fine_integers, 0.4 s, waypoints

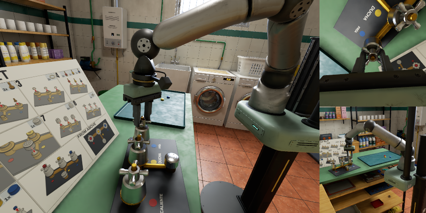R 607 229 977, 0 0 -100, 70 71 0, 31. Base. Camera 578 654 1210, -5 -92 -39, -100 2 8
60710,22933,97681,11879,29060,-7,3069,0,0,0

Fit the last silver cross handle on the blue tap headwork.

60711,22942,97105,11871,29057,3,0,-16,1,-2
